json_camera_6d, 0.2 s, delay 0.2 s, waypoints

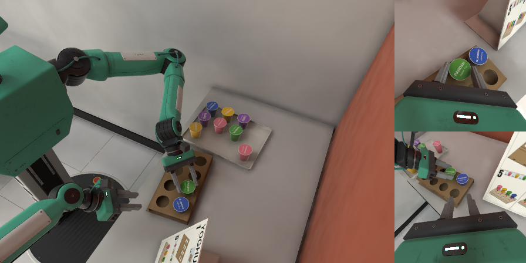R -189 213 903, 72 20 66, 35 71 -60, 32. L -34 190 1035, 31 95 9, -91 32 -27, 53. Base. Camera 982, -1 -64 -77
{"right": {"position": [-0.189, 0.213, 0.903], "rotation": [0.593, -0.670, -0.446, 0.353, 0.714, -0.605], "gripper": 0.032}, "left": {"position": [-0.034, 0.190, 1.035], "rotation": [0.285, 0.000, -0.959, -0.907, 0.323, -0.270], "gripper": 0.053}, "base": [0.000, 0.000, 0.000]}

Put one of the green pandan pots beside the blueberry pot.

{"right": {"position": [-0.190, 0.213, 0.902], "rotation": [0.595, -0.673, -0.439, 0.356, 0.711, -0.606], "gripper": 0.032}, "left": {"position": [-0.034, 0.195, 1.042], "rotation": [0.291, -0.004, -0.957, -0.902, 0.332, -0.276], "gripper": 0.060}, "base": [0.000, 0.000, 0.000]}
